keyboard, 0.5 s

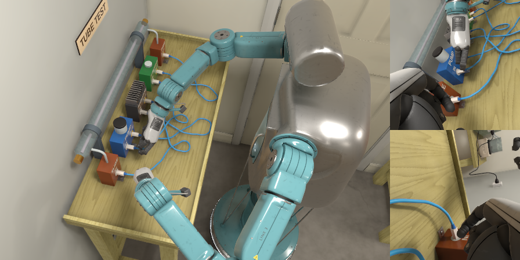R -139 1021 661, -55 84 4, -7 0 -100, 31, tips 15 16 110, 15 80 112, 6 43 74. L -91 932 433, 0 100 0, 44 0 -90, 15, tips 17 -26 107, 17 -69 107, 6 -43 74. Base. Camera 1108, 4 81 58, 100 -5 0

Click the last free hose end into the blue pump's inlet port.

R> d73 r48 s16 z6 thumb 1 -2 1
